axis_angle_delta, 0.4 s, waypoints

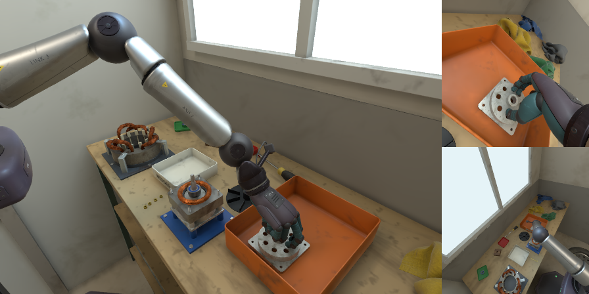R 564 -408 865, 0 0 -100, 20 -98 0, 42, tips 15 18 124, 24 75 125, 6 75 125, -10 39 65, -21 39 58. Base. Camera 221 -652 1360, 51 69 -51, 78 -62 -5

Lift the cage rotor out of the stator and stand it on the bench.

position: -0.6 1.2 11.6; rotation: -0.01 0.00 1.00 5.1; gripper: 4.3; thumb: 0.0 -0.1 0.0; index: 0.0 0.1 0.0; middle: 0.0 0.0 0.0; ring: 0.0 0.1 0.0; little: 0.0 0.0 0.0
base: 0.0 0.0 0.0
